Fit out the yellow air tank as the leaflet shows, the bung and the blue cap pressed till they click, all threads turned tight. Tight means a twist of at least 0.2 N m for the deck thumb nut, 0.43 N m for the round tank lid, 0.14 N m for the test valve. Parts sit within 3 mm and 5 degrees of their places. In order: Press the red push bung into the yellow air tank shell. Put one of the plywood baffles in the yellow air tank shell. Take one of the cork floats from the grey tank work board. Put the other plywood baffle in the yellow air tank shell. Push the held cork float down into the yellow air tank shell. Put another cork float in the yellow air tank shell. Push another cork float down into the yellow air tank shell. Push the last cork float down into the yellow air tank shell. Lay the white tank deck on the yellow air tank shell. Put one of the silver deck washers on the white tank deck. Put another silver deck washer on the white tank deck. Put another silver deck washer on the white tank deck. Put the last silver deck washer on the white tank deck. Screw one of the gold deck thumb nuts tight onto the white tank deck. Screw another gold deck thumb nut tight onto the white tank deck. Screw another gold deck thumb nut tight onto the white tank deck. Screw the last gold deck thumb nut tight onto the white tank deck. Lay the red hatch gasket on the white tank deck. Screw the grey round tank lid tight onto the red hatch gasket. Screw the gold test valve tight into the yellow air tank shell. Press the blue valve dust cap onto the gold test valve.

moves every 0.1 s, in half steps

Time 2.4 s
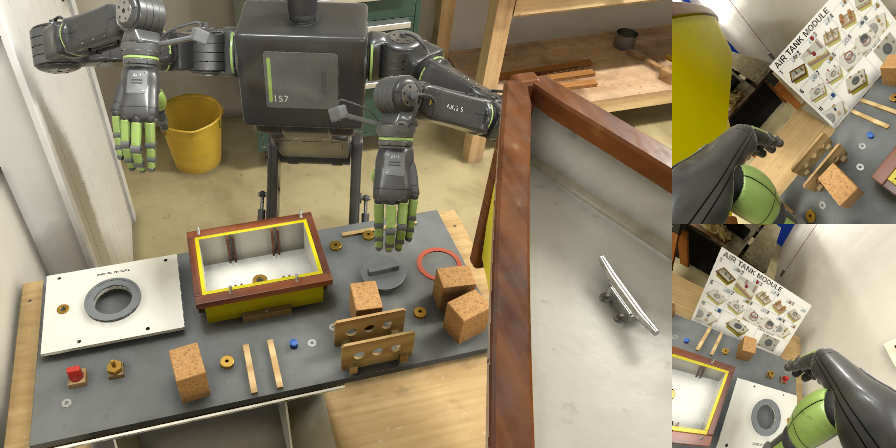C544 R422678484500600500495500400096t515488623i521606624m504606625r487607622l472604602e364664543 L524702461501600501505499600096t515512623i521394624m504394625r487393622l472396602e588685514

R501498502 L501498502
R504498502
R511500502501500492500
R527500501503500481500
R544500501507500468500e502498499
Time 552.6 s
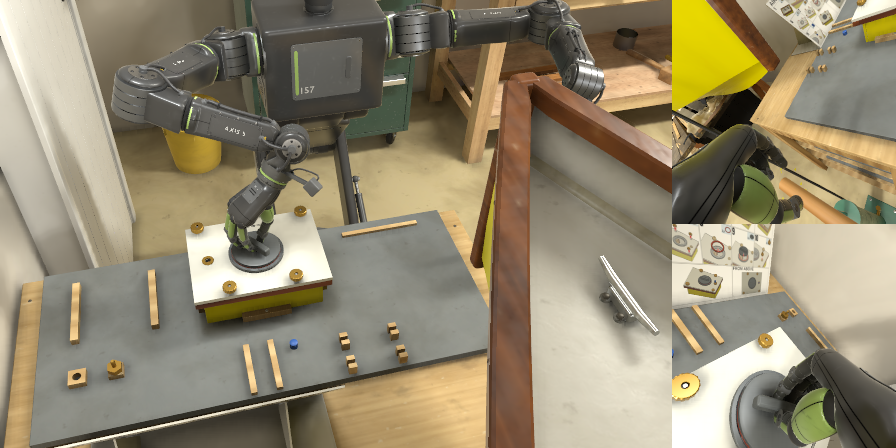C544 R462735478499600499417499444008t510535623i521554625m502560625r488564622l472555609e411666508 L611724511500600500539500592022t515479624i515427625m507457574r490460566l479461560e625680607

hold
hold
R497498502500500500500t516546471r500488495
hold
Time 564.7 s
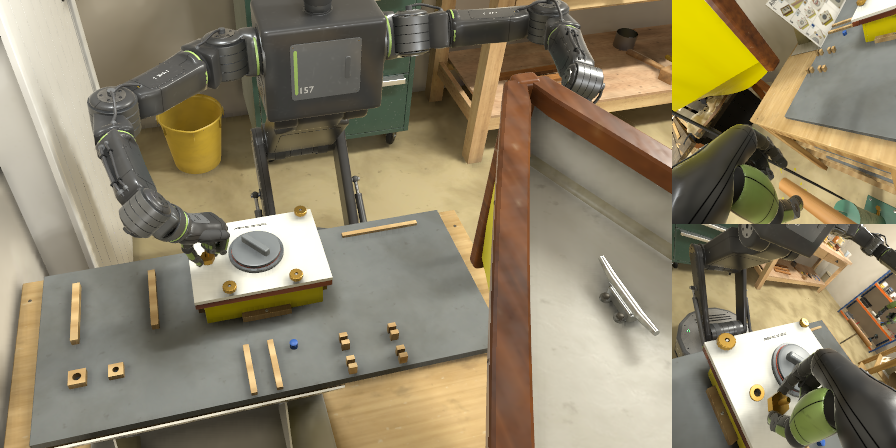C544 R440732466500600500571500570009t517530624i517564626m506545563r490543556l478542551e396682513 L611724511500600500539500592022t515479624i515427625m507457574r490460566l479461560e625680607

hold
hold
hold
hold
R495500511
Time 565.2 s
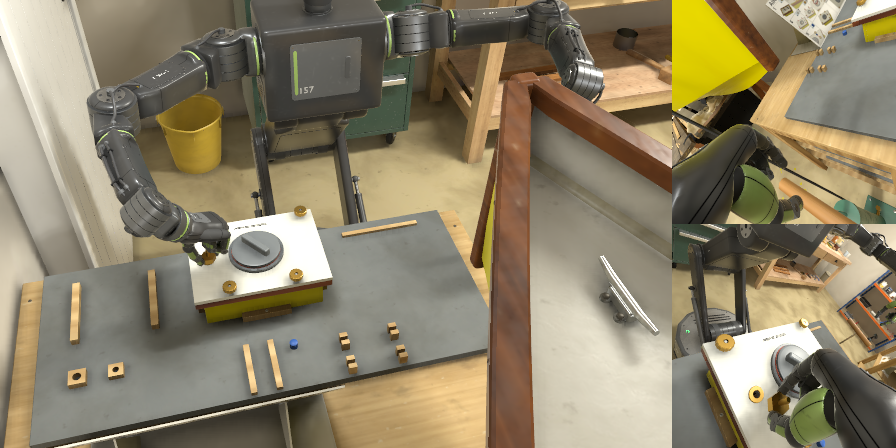C544 R440732466500600500572500570009t517530624i517564626m506545563r490543556l478542551e395682513 L611724511500600500539500592022t515479624i515427625m507457574r490460566l479461560e625680607

R494504519502500499500
R490508524503500498500
R490510524
R492510520502500496500
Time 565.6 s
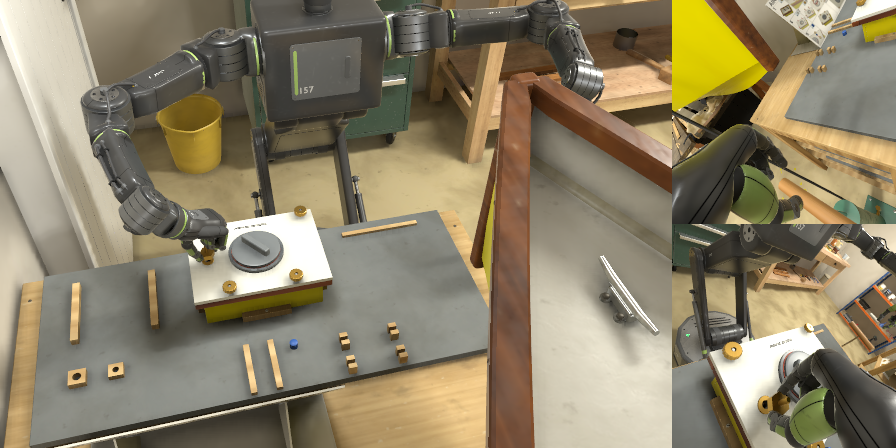C544 R439734471502600501572498570009t517530624i517564626m506545563r490543556l478542551e392683516 L611724511500600500539500592022t515479624i515427625m507457574r490460566l479461560e625680607

R495510513
R497508507
R500506503
R498506501
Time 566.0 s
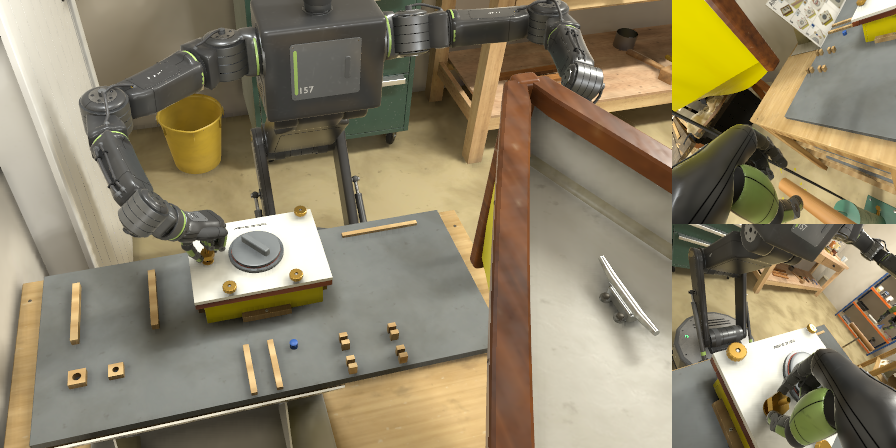C544 R438736472503600502572497570009t517530624i517564626m506545563r490543556l478542551e390684517 L611724511500600500539500592022t515479624i515427625m507457574r490460566l479461560e625680606

R498504501
R500504503
R500504503
R500504503
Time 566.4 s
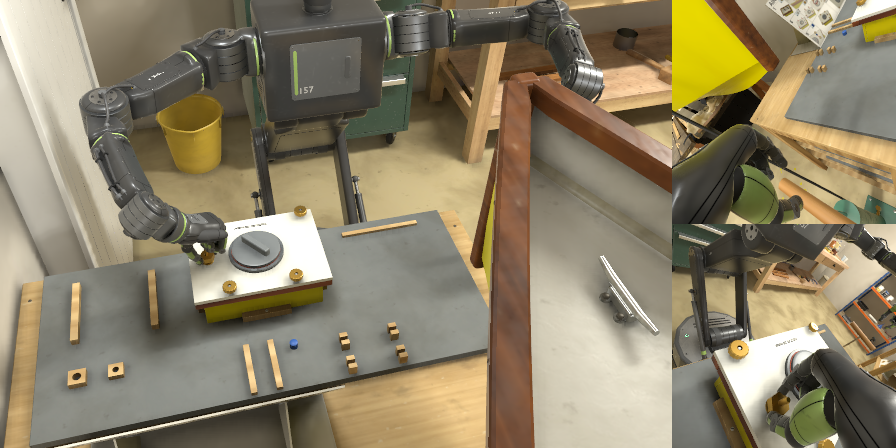C544 R438737472503600502572497570010t517530624i517564626m506545563r490543556l478542551e390685517 L611724511500600500539500592022t515479624i515427625m507457574r490460566l479461560e625680606

R500504503
hold
hold
R498502501502516499500
R498500501502536499500
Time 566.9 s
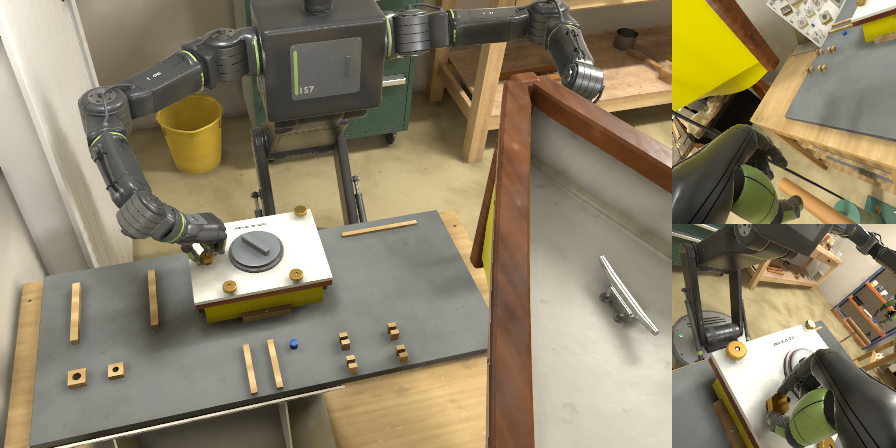C544 R438737472503600502577496563010t517530624i517564626m506545563r490543556l478542551e389685518 L611724511500600500539500592022t515479624i515427625m507457574r490460566l479461560e625680606

R500500503500558500500e459496539
R498500504500576500500
R497500502500596500500
R497500502499608498500
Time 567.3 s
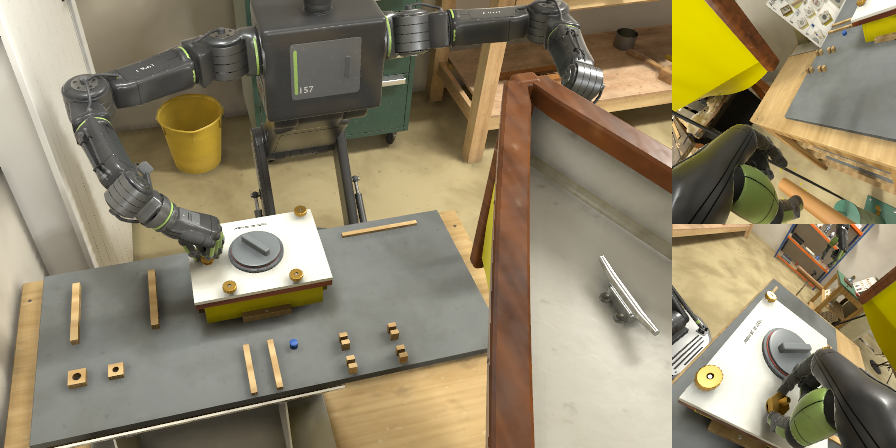C544 R438738472503600500600497508010t516530624i517564626m506545563r490543556l478542551e378685529 L611724511500600500539500592022t515479624i515427625m507457574r490460566l479461560e625680606

R498500501499602498500
R498500501499592498500
R498500501499582498500
R500500503497578500500
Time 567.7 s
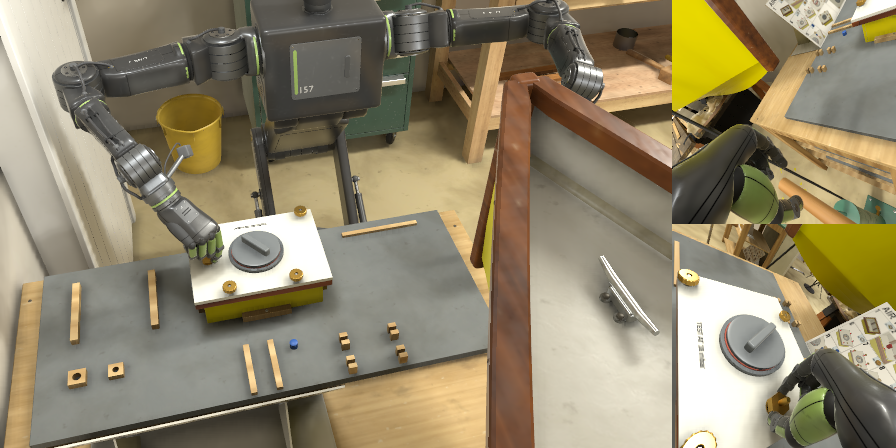C544 R438738472502600498583497444010t516530624i517564626m506545563r490543556l478542551e370686542 L611724511500600500539500592022t515479624i515427625m507457574r490460566l479461560e625680606

R500500503499574498500
R500500503499574498500
R500500503500574500500e502494499
R498500501500576500500
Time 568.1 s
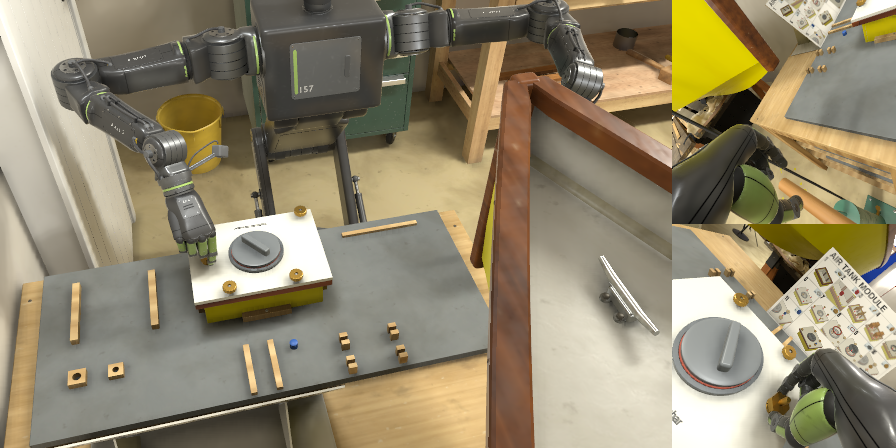C544 R438738472501600496542496409010t516530624i517564626m506545563r490543556l478542551e368686545 L611724511500600500539500592022t515479624i515427625m507457574r490460566l479461560e625680606

R498500501500580500500
R498500501500594500500
R500500500500606500500
R500502500500612500500e570486405
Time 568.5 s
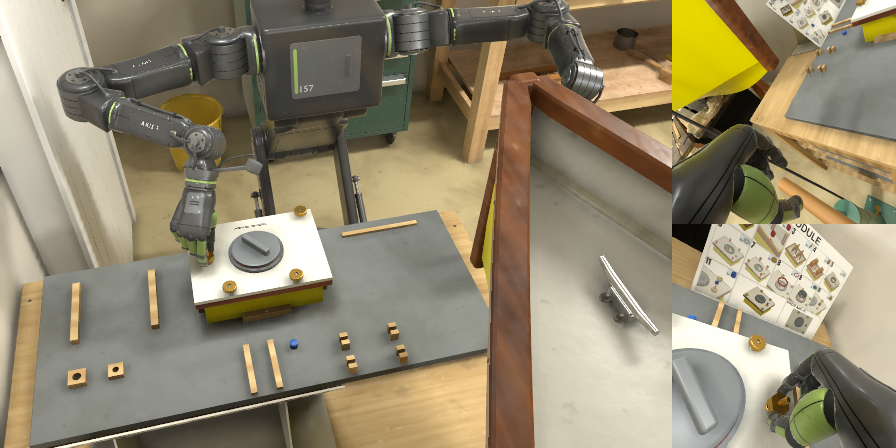C544 R438738473499600497471496404010t516530624i517564626m506545563r490543556l478542551e374685534 L611724511500600500539500592022t515479624i515427625m507457574r490460566l479461560e625679606

R500502500500616500500
R498500501501618502500e586490411
R498502501501618502500e590472423
R500502500501614502500e587450439
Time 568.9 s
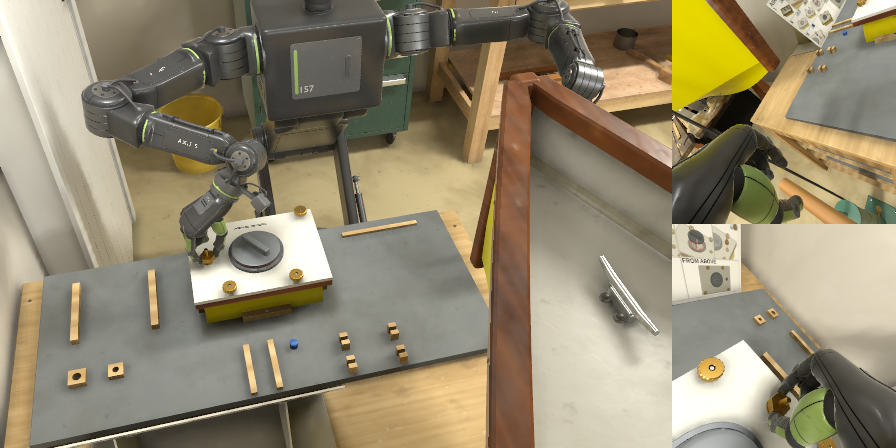C544 R438738473497600498409496460010t516530624i517564625m506545563r490543556l478542551e392681516 L611724511500600500539500592022t515479624i515427625m507457574r490460566l479461560e625679606

R500500503501608502500e581442456
R497500502501590502500e565448472
R498500501503564500500e549460483
R498498501502538499500
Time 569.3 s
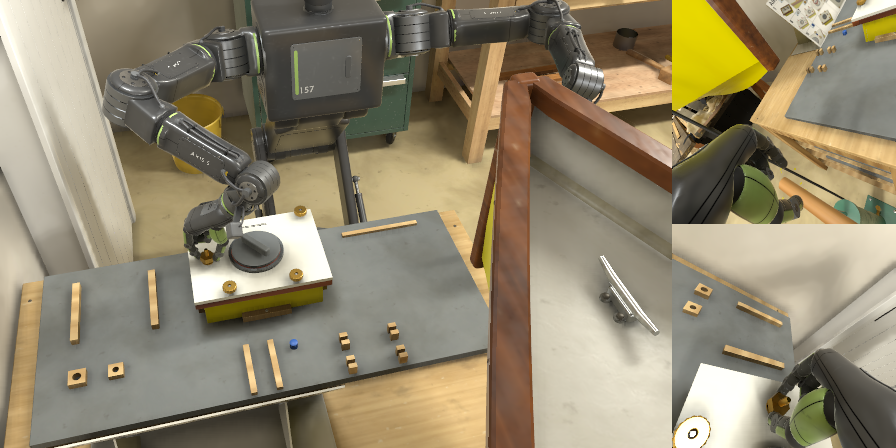C544 R438738473495600501402495517010t516530624i517564626m506545563r490543556l478542551e406670509 L611724511500600500539500592022t515479624i515427625m507457574r490460566l479461560e625680606

R497496502e510488498
R497496502500502500500e506488501
hold
R498494501
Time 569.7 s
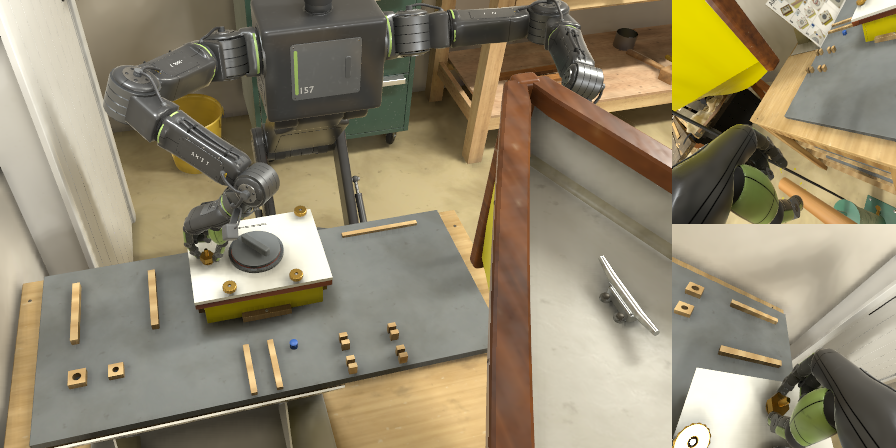C544 R438738473496600501402495520010t516529624i517564626m506545563r490543556l478542551e408668509 L611724511500600500539500592022t515479624i515427625m507457574r490460566l479461560e625680607

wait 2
R498498501
hold
Rt504521493
hold
Rt504519494i502481493
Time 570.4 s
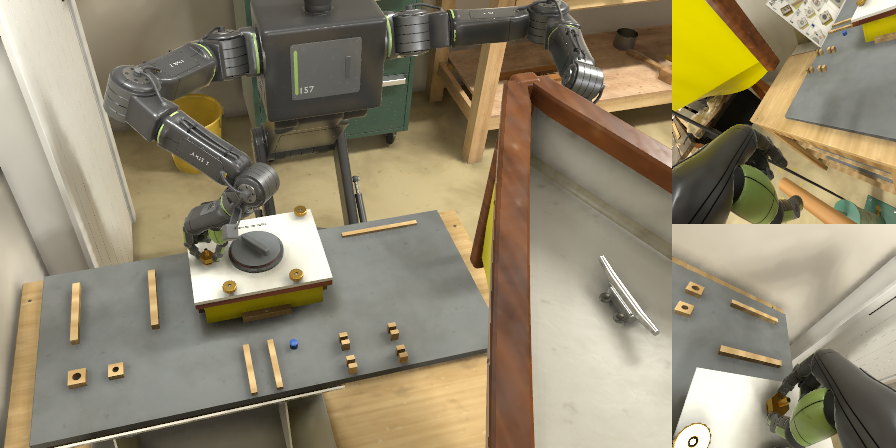C544 R438738473496600501402495520010t516529624i517564626m506545563r490543556l478542551e408668509 L611724511500600500539500592022t515479624i515427625m507457574r490460566l479461560e625680607

R497496502t502509498i500491498
R497494502t500499500i500501500
Rt499498500i500503500
Rt500496500i501504500
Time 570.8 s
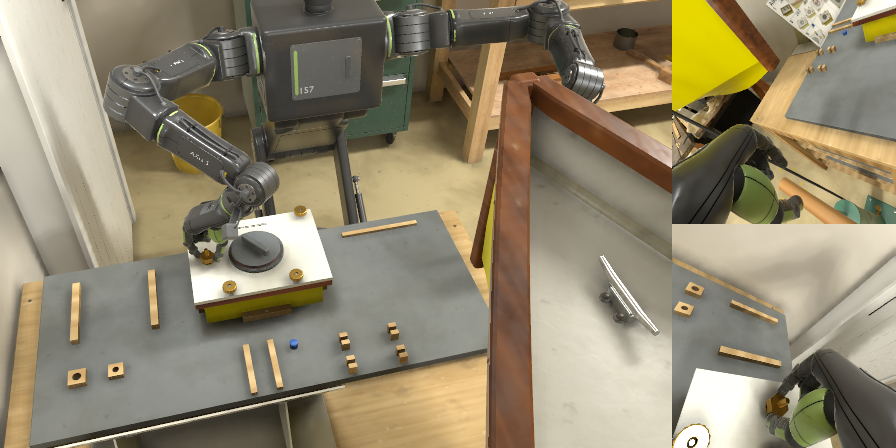C544 R438737473495600501402495520013t516527624i517566626m506545563r490543556l478542551e407668509 L611724511500600500539500592022t515479624i515427625m507457574r490460566l479461560e625680607

Rt500493500i500507500m500499504r500499502l500499501
Rt499494500i498506500m500500506r500498506l501498505
Rt499497500m500500506r500499505l500499504
Rm500500506r500499503l501498504
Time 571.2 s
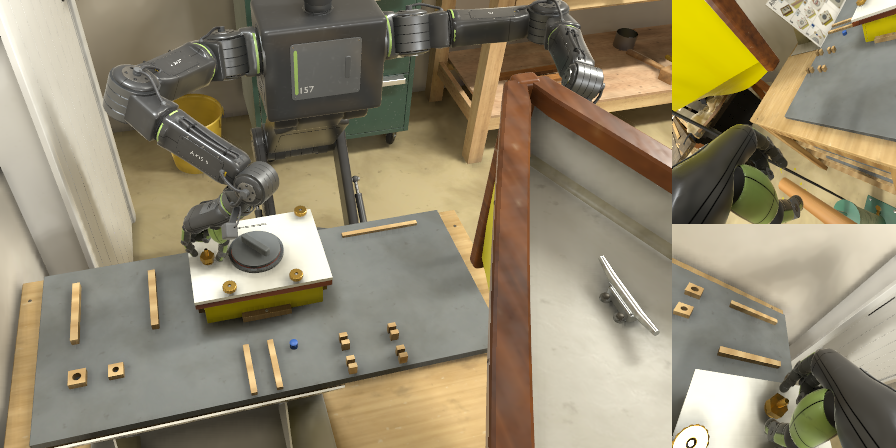C544 R438737473495600501402495520023t516521624i516572626m506544569r490541561l478540555e407668509 L611724511500600500539500592022t515479624i515427625m507457574r490460566l479461560e625680607

R498500501499488498500m500499505r500500502l501498503
R498500501499470498500r500500502l501499503
R497500502500450497500m500500502r500500502
R495498503500430497500r500500502
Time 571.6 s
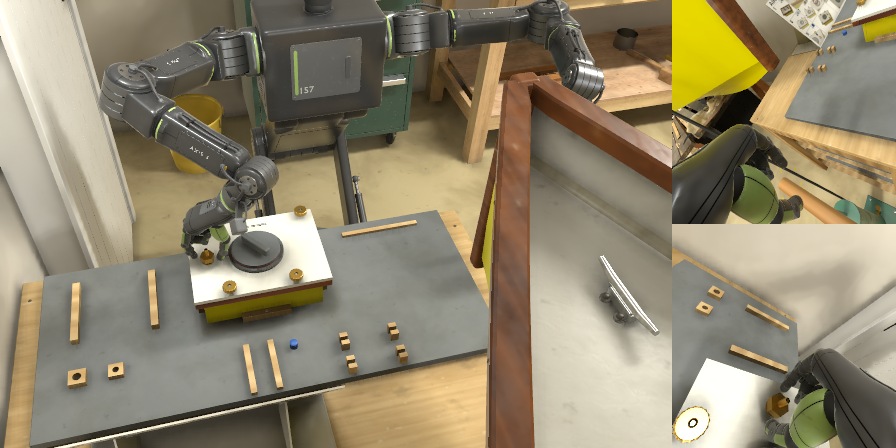C544 R438737473497600500400497499022t515521624i515573626m506543573r490541563l479539558e404667511 L611724511500600500539500592022t515479624i515427625m507457574r490460566l479461560e625680607

R494498502500410497500r500500502l500500501e446492535
R496498501500392497500r500500502l500500501
R498500501502384499500
R498500501502384499500r500499501
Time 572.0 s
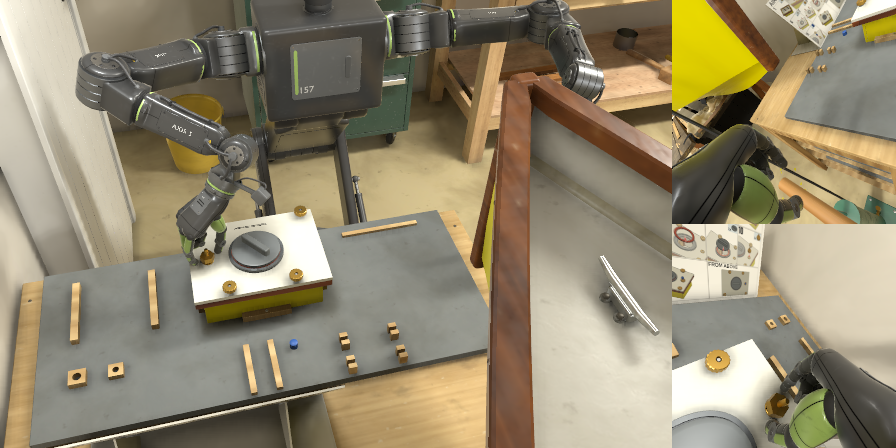C544 R438737473499600500429499430022t515521624i515573626m506544574r490541565l479539559e389668521 L611724511499600500539500592022t515479624i515427625m507457574r490460566l479461560e625680607

R498500501502388499500
R497498500502392499500
R497498500500400497500
R499498498499408498500
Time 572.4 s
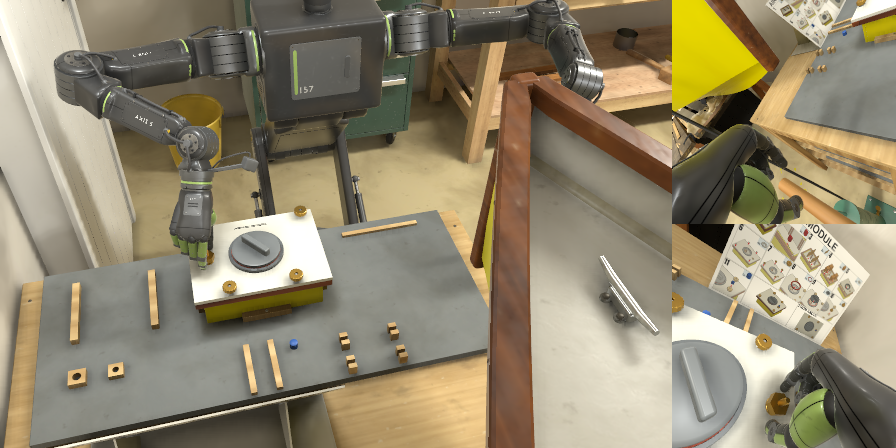C544 R438738472499600501501501400022t515521624i515573626m506544574r490540566l479539559e373677537 L611724511500600500539500592022t515479624i515427625m507457574r490460566l479461560e625680606

R500498500499416498500
R498498501500420497500
R497496500500424497500
R499496498500428500500
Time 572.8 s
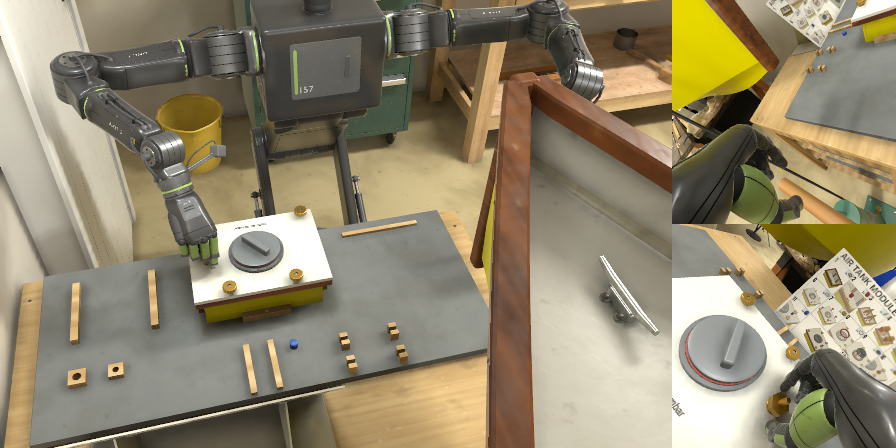C544 R438737472499600500558500419022t515521624i515573626m506544574r490540566l479539559e369681544 L611724511500600500539500592022t515479624i515427625m507457574r490460566l479461560e625680606

R500498500500426500500
R500500500500422500500e513504474
R500498500500418500500e520512462
R501498502502412499500
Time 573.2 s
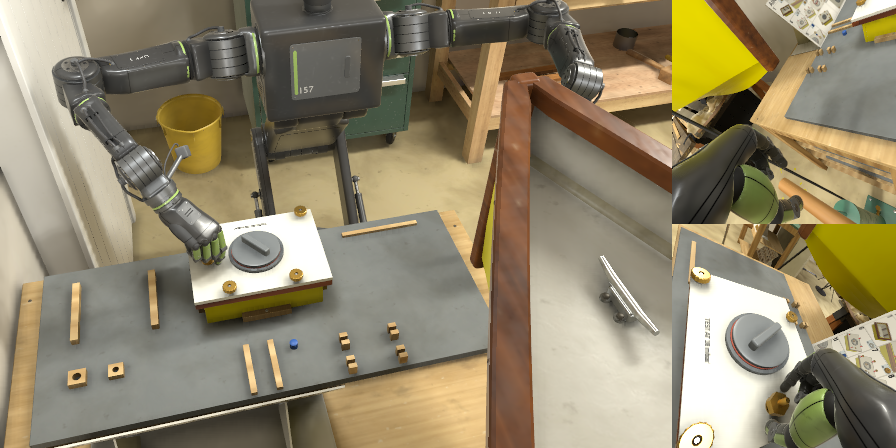C544 R438737472499600500593501464022t515521624i515573626m506544574r490540566l479539559e372682539 L611724511500600500539500592022t515479624i515427625m507457574r490460566l479461560e625680606

R502498503502400499500
R502498503500390500500
R502498503500388500500
R501498502500398500500t500505500i500494500
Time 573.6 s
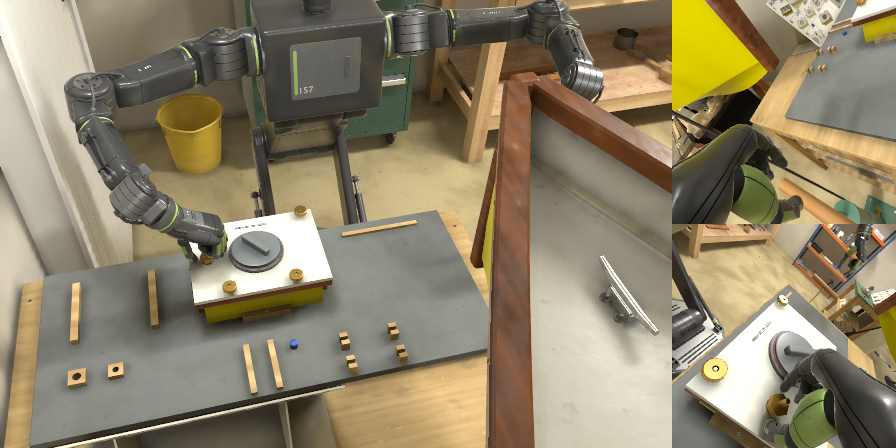C544 R438737472500600500592500540022t515521624i515573626m506544574r490540566l479539559e383682524 L611724510500600500539500592022t515479624i515427625m507457574r490460566l479461560e625680606

R500498503500418500500
R500498503501444502500t500505500i500493500
R498498504500474503500t500504500i500493500
Rt499504500i500493500
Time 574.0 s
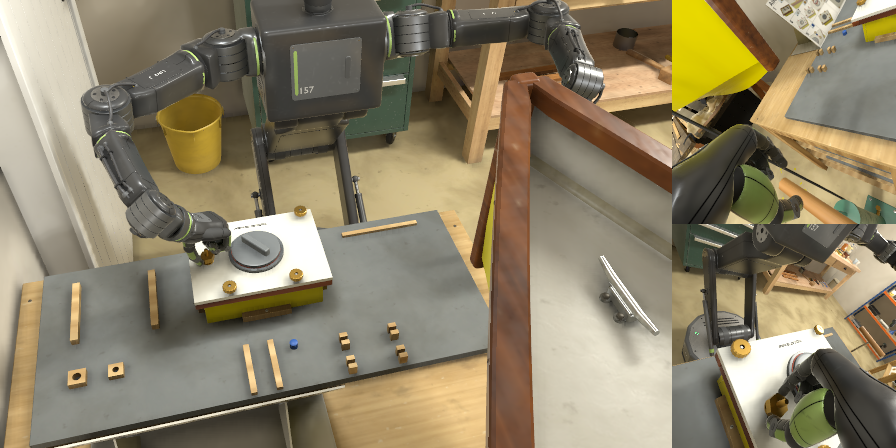C544 R439737472500600500566500575013t515526625i515565626m507544574r490540566l479539559e391683516 L611724511500600500539500592022t515479624i515427625m507457574r490460566l479461560e625680607

Rt499499500i500493500
R498500501t501507498i501492497
Rt502516495i503485494m500500497r500500497l500501498
Rt503524493i504479491l501500497
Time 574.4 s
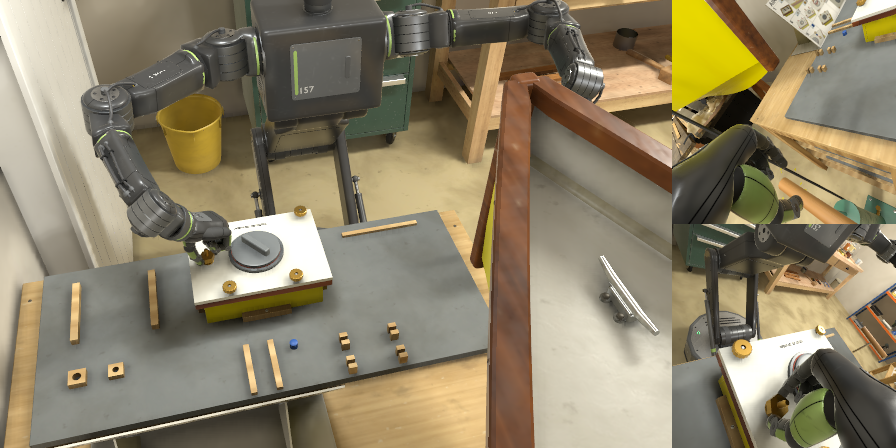C544 R439737473499600500566501575011t515527624i515562626m507544573r490540565l479539559e391683516 L611724511500600500539500592022t515479624i515427625m507457574r490460566l479461560e625680607

Rt502522493m500500497r500500497l501501497
Ri503478492m500500497r500500497l501501498
R497498502m500500497r500500497l500500498
Rm500500497r500500497l500500498
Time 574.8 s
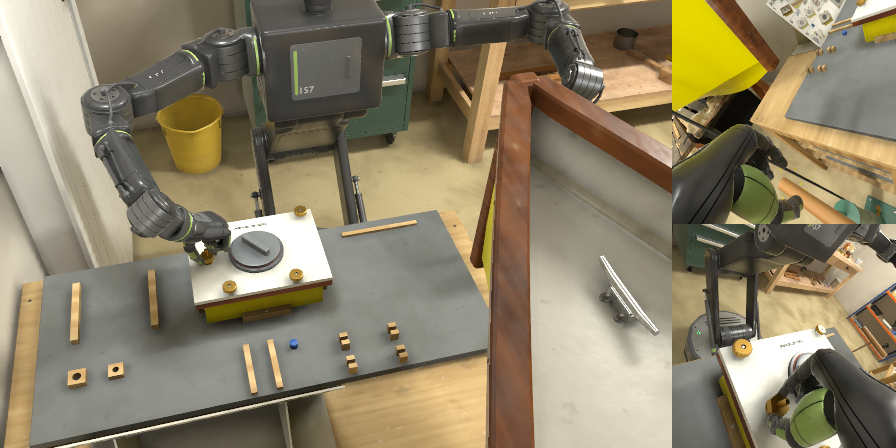C544 R438737472499600500566501575010t515528624i515562626m507544569r490540561l479540555e391683516 L611724511500600500539500592022t515479624i515427625m507457574r490460566l479461560e625680606

hold
Rm500500497r500501497l500501498
hold
Rm500500497l500501498
